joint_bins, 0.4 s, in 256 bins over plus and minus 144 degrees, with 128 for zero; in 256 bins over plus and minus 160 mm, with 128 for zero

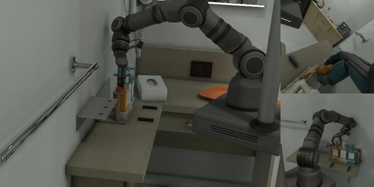R joints -34 46 -36 75 57 92 -132, 474 180 145, 0 0 -100, -54 84 0, 33, tips 13 15 105, 18 62 105, 4 61 106. Torso joints 580. Base. Camera -360 1397 571, 50 -81 -30, -84 -54 5

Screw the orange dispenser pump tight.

128 128 128 128 128 128 128 39 128 133 127 128 124 128 128 125 127 128 128 128 128
